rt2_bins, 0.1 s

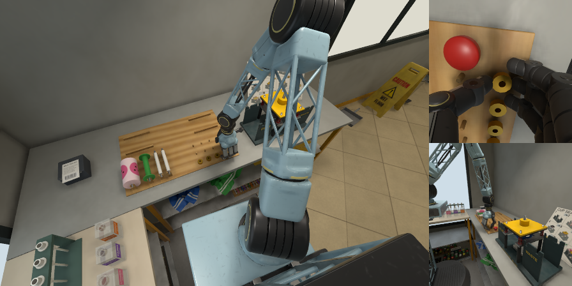R 540 -72 32, 0 1 -100, -99 -12 0, 25, tips 0 -23 175, 30 17 176, 0 25 178, -30 17 176. Base. Head -19 53. Camera 10 179 888, 57 -20 -80, -33 -94 0

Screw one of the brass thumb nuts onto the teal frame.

0 128 128 135 128 128 128 239 128 128 128 128 128 128 128 128 128 128 128 128 128 128 128 128 128
